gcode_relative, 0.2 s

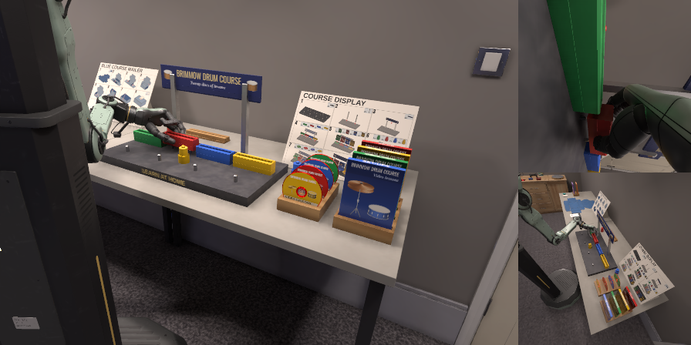R 554 -147 75, -33 -78 -52, 86 -48 17, 31, tips 19 31 149, 31 79 150, 8 82 150, -14 51 67. Base. Camera -652 -425 485, 91 -4 -41, -2 -100 4

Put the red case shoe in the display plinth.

G91 G1 X0.4 Y-0.3 Z-0.6 A-0.1 B0.3 C0.0 S16.6
